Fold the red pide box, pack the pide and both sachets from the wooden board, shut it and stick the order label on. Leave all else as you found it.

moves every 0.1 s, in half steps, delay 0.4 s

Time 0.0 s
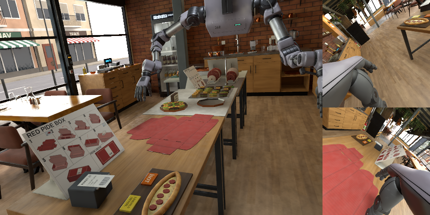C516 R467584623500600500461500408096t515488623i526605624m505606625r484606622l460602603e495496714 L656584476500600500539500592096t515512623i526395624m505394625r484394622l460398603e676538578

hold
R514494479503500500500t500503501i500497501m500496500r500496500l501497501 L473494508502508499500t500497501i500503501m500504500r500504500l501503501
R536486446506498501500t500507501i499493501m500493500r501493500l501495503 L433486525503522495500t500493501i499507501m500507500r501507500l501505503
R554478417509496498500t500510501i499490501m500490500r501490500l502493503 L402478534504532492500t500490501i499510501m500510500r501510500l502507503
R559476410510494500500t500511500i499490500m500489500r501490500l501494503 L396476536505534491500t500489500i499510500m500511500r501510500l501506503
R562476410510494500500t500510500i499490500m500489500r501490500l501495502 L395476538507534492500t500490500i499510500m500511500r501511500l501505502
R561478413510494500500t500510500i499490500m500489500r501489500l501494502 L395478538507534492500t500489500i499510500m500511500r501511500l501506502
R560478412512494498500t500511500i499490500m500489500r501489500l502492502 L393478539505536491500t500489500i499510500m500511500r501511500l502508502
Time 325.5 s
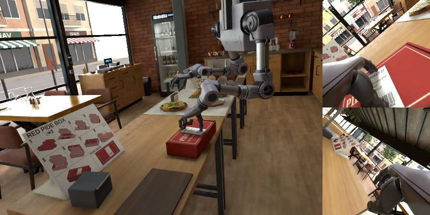C516 R518584668447584495420448469045t515517624i523576625m505577625r489540566l473537559e642563690 L530614539497600501589503455082t515499625i525405625m505397624r489460566l473463560e627575552

Lt500488501i499507501m500506501r500500498l500500498
L504508498t501479500i499510501m500510500r500500497l500500497
Lt501479500i499510501
Lt501485500i500505500r500500497l500500497
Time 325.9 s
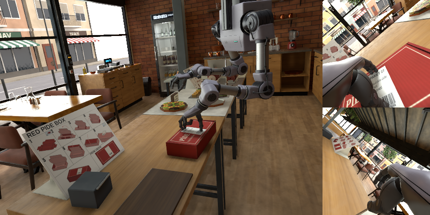C516 R518584668447584495420448469045t515517624i523576625m505577625r489540566l473537559e642564690 L530614539497600501589503455082t515501625i525407625m505401625r489460566l473463560e627575552

L503508503t501495500i500501500m500505500r500500497
Lt500502500i500498500m500501500l500500498
L503506503t500504500i500496500m500499500r500499497l500500498
Lt500506500m500497500l500499498
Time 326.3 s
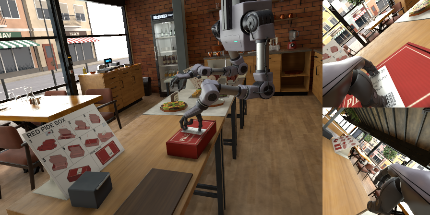C516 R518584668447584495420448469045t515517624i523576625m505577625r489540566l473537559e642563690 L530614539497600501589503455061t515488625i524414626m505410625r489460563l473463557e627575552

Lt501507500i500495500m500497500r500499499l500499499
Lt501508499i500500499m500501500r500501506l500500506
L503508500t501512499i500497499m500498500r500501506l500500506
Lt500512499m500497501r500501506l500500505
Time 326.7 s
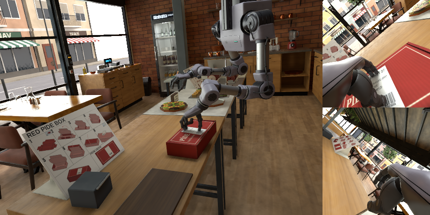C516 R518584668447584495420448469045t515517624i523576625m505577625r489540566l473537559e642564690 L530614539497600501589503455061t514488625i524412626m505411625r488459559l473463554e627575552

Lt500510499r500500503
Lt500504500m500496501
Lt500498500
Lm500495501
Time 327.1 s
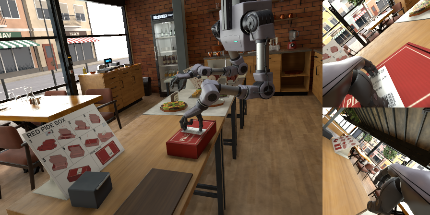C516 R518584668447584495420448469045t515517624i523576625m505577625r489540566l473537559e642564690 L530614539497600501589503455073t515497624i525409625m505410625r489460564l473462559e627575552

Lt500497500
hold
Lm500494500
hold
L500498500500500500500i500499500
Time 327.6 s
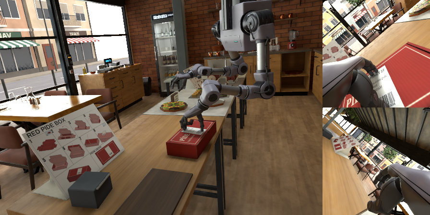C516 R518584668447584495420448469045t515517624i523576625m505577625r489540566l473537559e642564690 L530614539496600501589504454078t515501624i525408625m505408625r489460566l473462559e628575551

L500484503500500497500t500502500i500497500m500492500
L500470500499500494500m500497500
L503454484m500501500
L511444462m500504500
L519436443
L522432430
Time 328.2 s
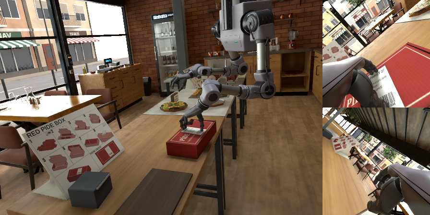C516 R518584668447585495420448469045t515517624i523576625m505577625r489540566l473537559e642564690 L530613539497600501589503454081t515501624i525406625m505402625r489460566l473462559e628575551

L523432425502502501500
L521436431
L515460457502500501500
L506484484
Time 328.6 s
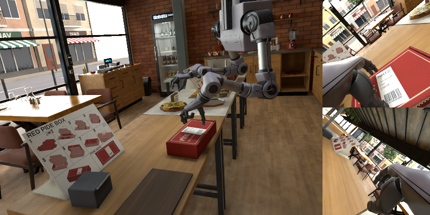C516 R518584668447584495420448469045t515517624i523576625m505577625r489540566l473537559e642563691 L532602532498600501589502455083t515502624i525405625m505404625r489460566l473462559e629573540

hold
hold
hold
hold
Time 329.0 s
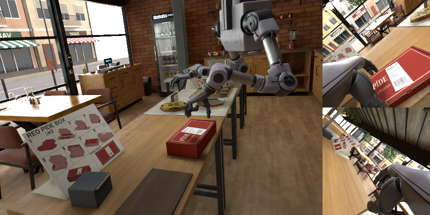C516 R518584668447584495420448469045t515517624i523576625m505577625r489540566l473537559e642563691 L536589519498600501589502454083t515502624i525405625m505404625r489460566l473462559e636562514

hold
hold
hold
hold
